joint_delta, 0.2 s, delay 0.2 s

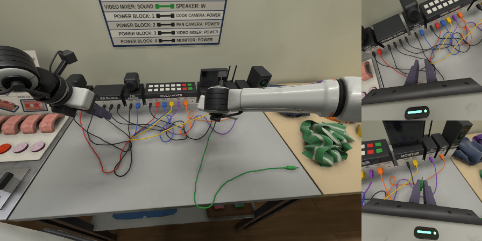R joints 98 10 -112 89 -128 74 102, 622 -44 107, 69 -14 -71, -19 -98 1, 11. L joints 98 86 -91 129 -106 73 45, 450 359 166, 50 0 -86, 0 -100 0, 20. Torso joints 393. Base. Head 13 45. Camera 149 18 505, 69 15 -71, 22 -98 0

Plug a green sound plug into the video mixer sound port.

R469437505354521280263489 L500500500500501500499500 B500500500 E499500
